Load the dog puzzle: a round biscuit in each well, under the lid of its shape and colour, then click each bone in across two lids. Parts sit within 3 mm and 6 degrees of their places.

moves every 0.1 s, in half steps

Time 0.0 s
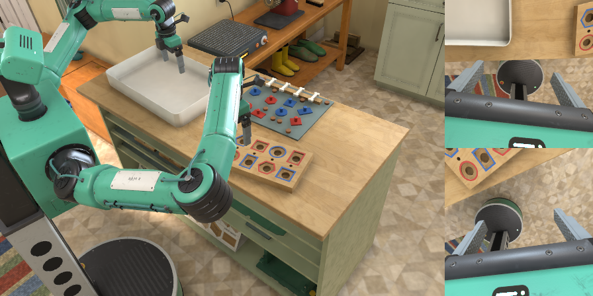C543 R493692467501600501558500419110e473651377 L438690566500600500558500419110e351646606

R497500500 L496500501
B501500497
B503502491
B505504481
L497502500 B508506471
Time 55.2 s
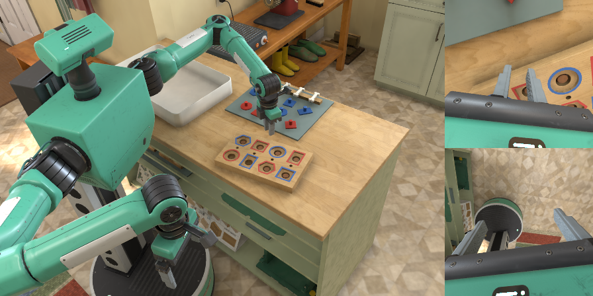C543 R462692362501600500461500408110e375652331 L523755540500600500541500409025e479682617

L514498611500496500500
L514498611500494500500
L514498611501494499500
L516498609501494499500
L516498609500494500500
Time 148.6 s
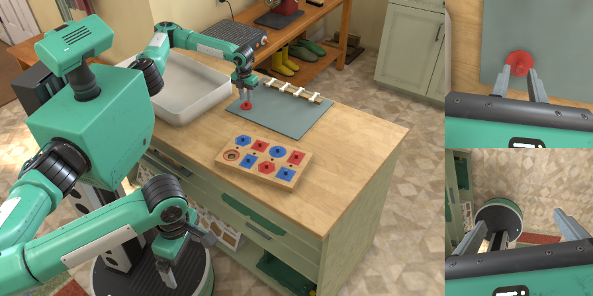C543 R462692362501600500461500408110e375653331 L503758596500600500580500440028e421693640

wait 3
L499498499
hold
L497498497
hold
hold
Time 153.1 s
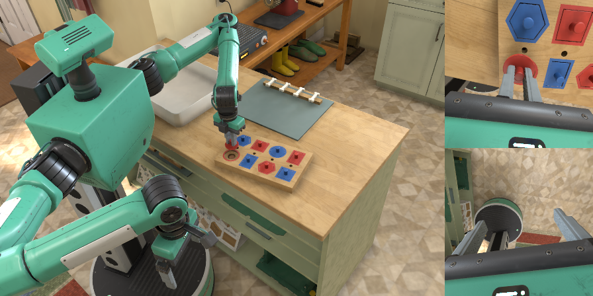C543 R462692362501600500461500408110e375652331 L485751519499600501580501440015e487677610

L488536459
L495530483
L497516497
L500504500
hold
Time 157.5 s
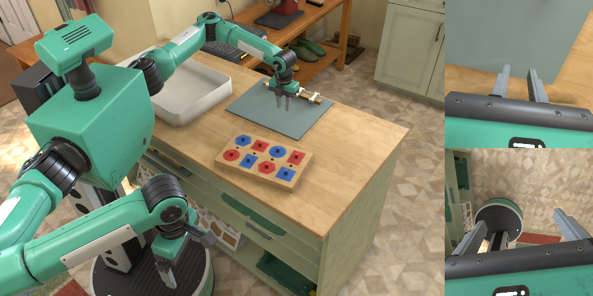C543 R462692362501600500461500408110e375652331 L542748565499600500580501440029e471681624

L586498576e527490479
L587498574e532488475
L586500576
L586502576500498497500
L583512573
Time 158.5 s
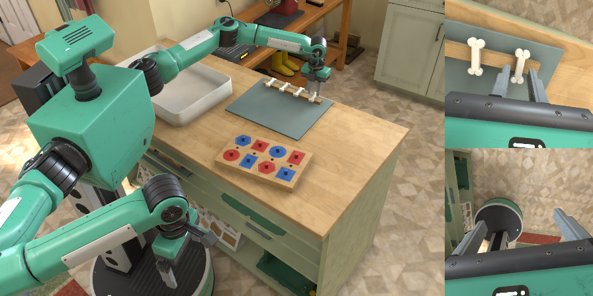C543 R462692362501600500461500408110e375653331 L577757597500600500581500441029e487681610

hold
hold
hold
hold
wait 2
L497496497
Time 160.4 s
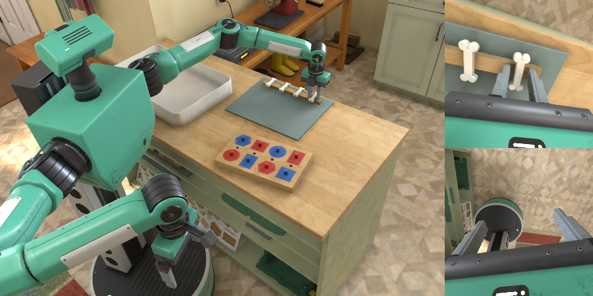C543 R462692362501600500461500408110e375653331 L577762596500600501581500441029e488683609

L497496500
hold
hold
hold
hold
L497480500
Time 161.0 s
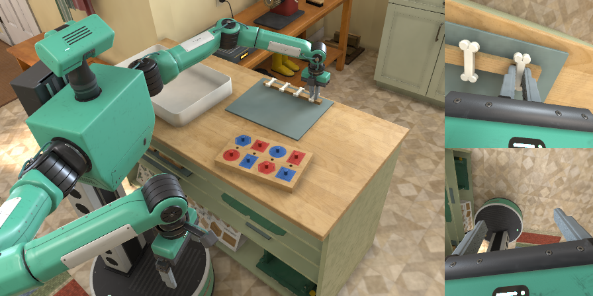C543 R462692362501600500461500408110e375653331 L577762596500600501581500441012e488683609

L496458496
L489434480e494476506
L481424457e493472507
L471440429500498500500e494478506
L461466407
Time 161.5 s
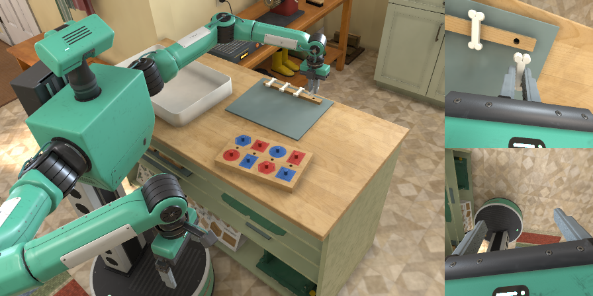C543 R462692362501600500461500408110e375653331 L573748585501600501581500442012e485678612

L457486397500498500500
L456494393500498500500
L456498393499498501500
L456498393499498501500
L457498391499498501500e526490472
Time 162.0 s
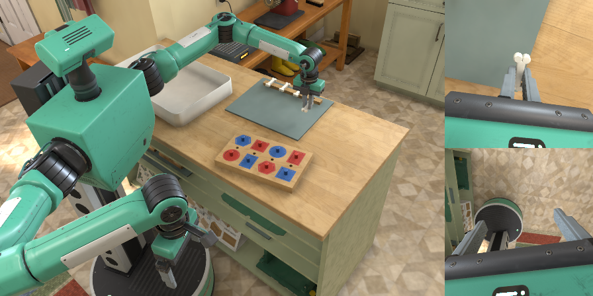C543 R462692362501600500461500408110e375653331 L562747557500600501582500443012e486677611

L457498391500498500500e529486467
L456498393500498500500e532486461
L456498393500498500500
L457496394499498501500
L457498394499498501500
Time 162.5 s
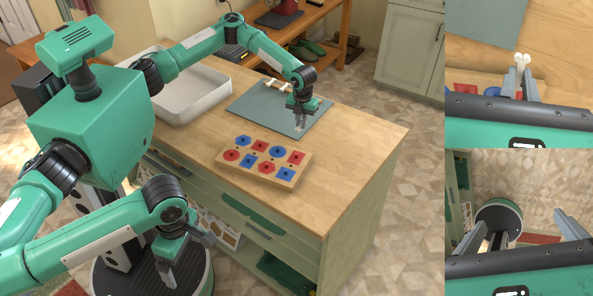C543 R462692362501600500461500408110e375653331 L552747529500600501584501445012e494674602

L457500394
L456500393499498499500e538488439
L456502393499496499500
L457508397
L465524414
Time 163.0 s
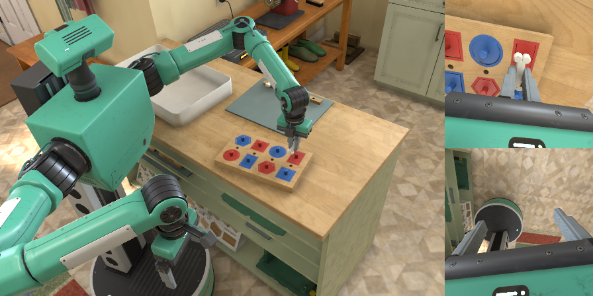C543 R462692362501600500461500408110e375652331 L542748504500600501585500447012e503672586

L473534434499498501500
L483536461
L492530483
L497516497
hold
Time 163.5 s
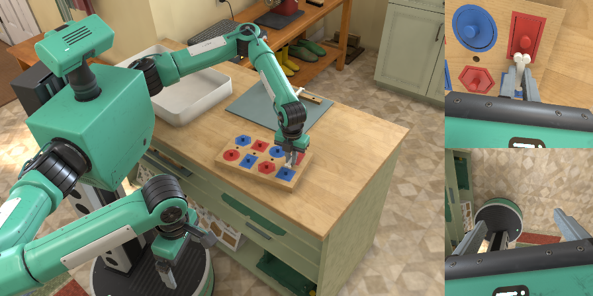C543 R462692362501600500461500408110e375653331 L538756494499600500585501448012e507675578

hold
hold
hold
hold
L498500504
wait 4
L499500501
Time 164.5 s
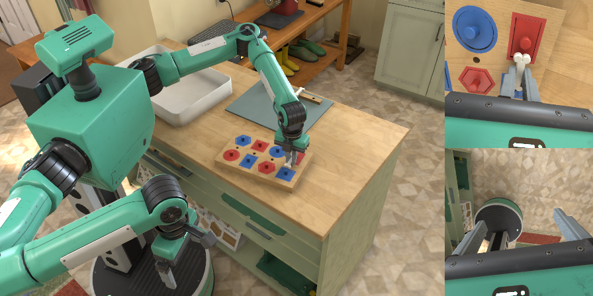C543 R462692362501600500461500408110e375653331 L538756494499600500585501448012e507675578

L499504501
L499508501
L499510501e503498492
L499510501
L499510501
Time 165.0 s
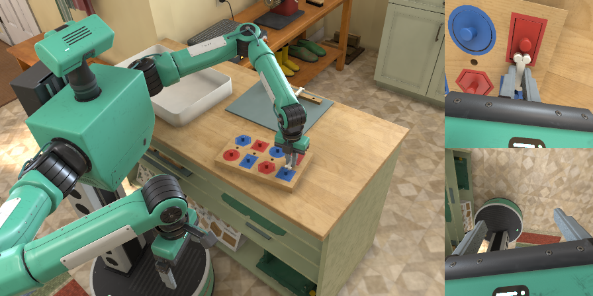C543 R462692362501600500461500408110e375653331 L539758494500600500585500448012e507675578

L499510501
L499510501
L499510501
L499512501
L499516501
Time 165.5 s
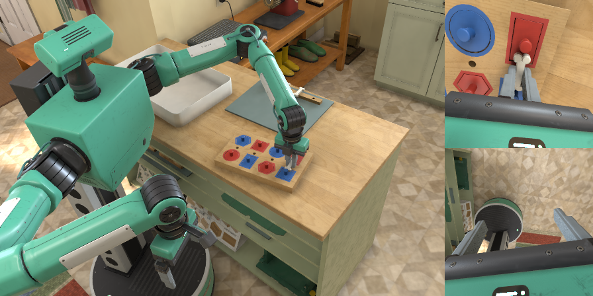C543 R462692362501600500461500408110e375652331 L539760494500600500585500448012e508676577

L499520501
L498524504
L500500503
hold
hold
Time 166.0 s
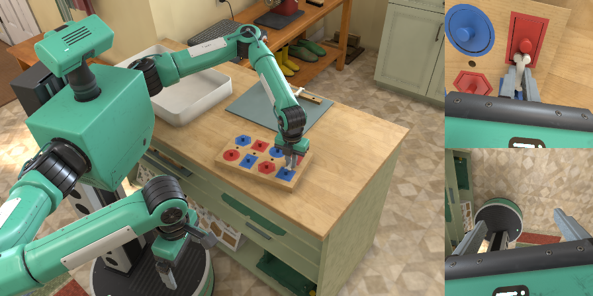C543 R462692362501600500461500408110e375653331 L538760494499600500585500448012e508676577

hold
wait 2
L499498501
L499496501
hold
hold
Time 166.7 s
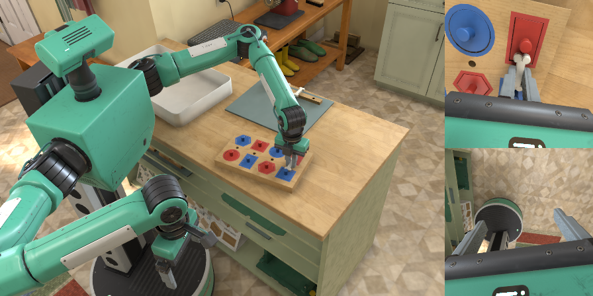C543 R462692362501600500461500408110e375653331 L538760494499600500585500448012e508676578

L500494503500498500516
hold
L499496501
hold
hold
hold
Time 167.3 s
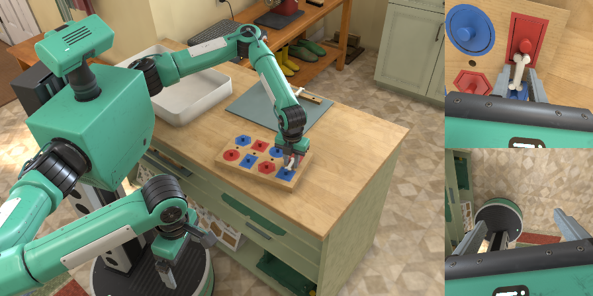C543 R462692362501600500461500408110e375653331 L539760494499600500586501448028e508676578

L498482504
L500464514501502499500
L506456544
L514462578500504500500
L520476602
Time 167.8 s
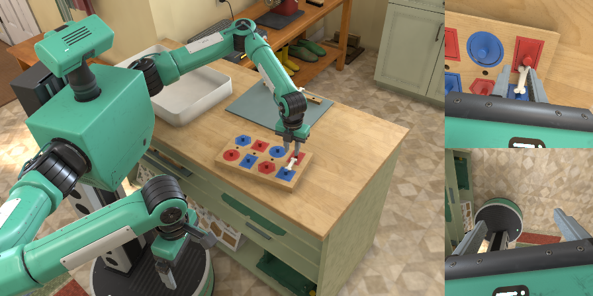C543 R462692362501600500461500408110e375653331 L541751505500600500584500446028e504674585

L521490612500504500500e457500577
L523498614500504500500e457500568
L524498612500506500500
L523498614
L523498614501504499500
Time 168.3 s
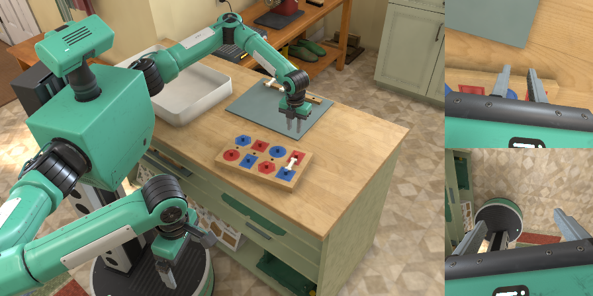C543 R462692362501600500461500408110e375653331 L547751535500600500582500443028e491675605

L523498614501504499500
L521498612500504500500
L521498612500504500500e459504539
L521498612
L523496611501504499500
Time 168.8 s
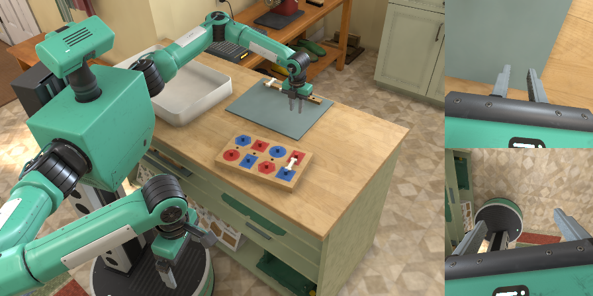C543 R462692362501600500461500408110e375653331 L553751564500600500580500440028e479678617

L521498612
L521498612501504501500
L521498612500506500500
L523502611e486500511
L520506608501504499500
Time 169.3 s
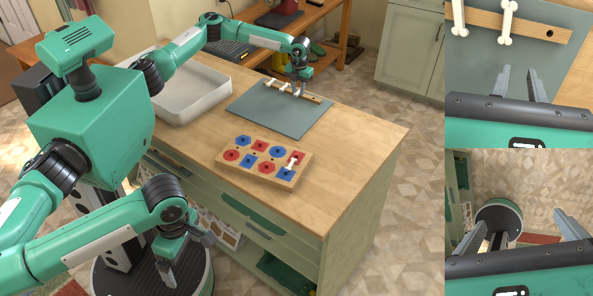C543 R462692362501600500461500408110e375653331 L559751594500600499578500437028e472680623

L518514594501504499500
L514524575501504499500
L509528547
L504524521
L500514506
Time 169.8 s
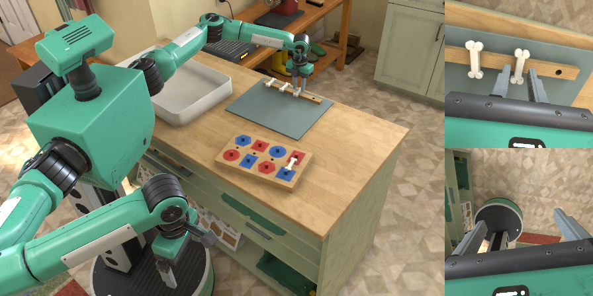C543 R462692362501600500461500408110e375653331 L562758608500600500576500435028e472681623

hold
hold
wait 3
L497496497
hold
L497496497
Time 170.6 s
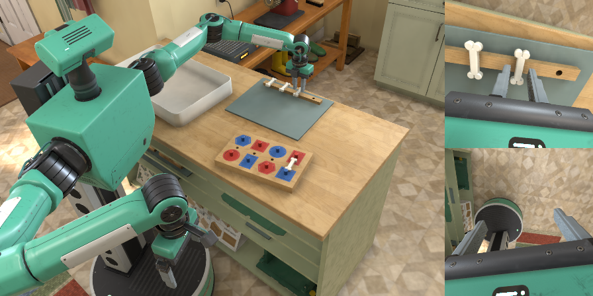C543 R462692362501600500461500408110e375652331 L562758608501600500576500435028e472682623

hold
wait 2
L497508500
L499516499
L499518499
L499512499
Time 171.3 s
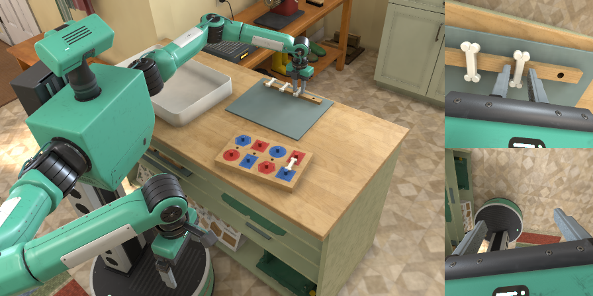C543 R462692362501600500461500408110e375653331 L562761608501600500576500435028e473682622

hold
hold
hold
L497498500500500500472
hold
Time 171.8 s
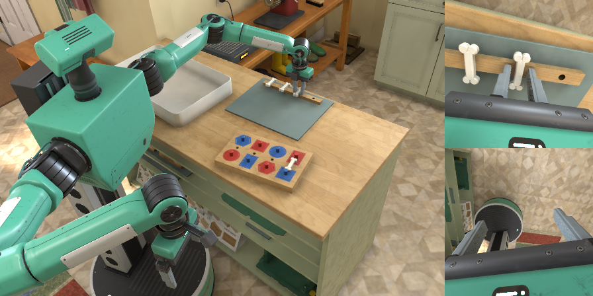C543 R462692362501600500461500408110e375652331 L562762608500600500576500435015e473682622

hold
hold
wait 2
L499478499
L496456496
L489434477500498500500
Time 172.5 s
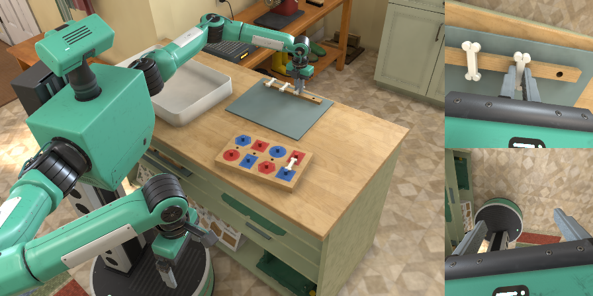C543 R462692362501600500461500408110e375653331 L562758608500600500576500435012e472682623

L478422454500496500500
L468440423
L460466403500496500500
L456488393
L456494390499496501500e512490492
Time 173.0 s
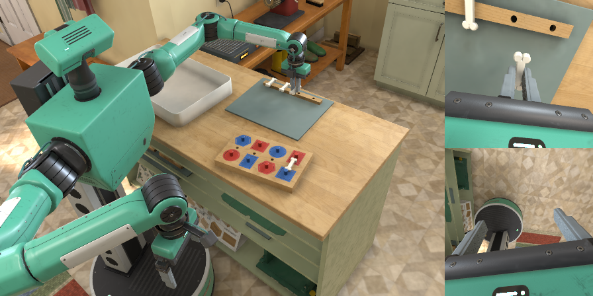C543 R462692362501600500461500408110e375652331 L555746588501600501578500438012e469681625

L455498389499496501500e517490486
L455498389500496500500e524490482
L455500391500496500500e529490478
L456498390499496501500
L456498390499496501500
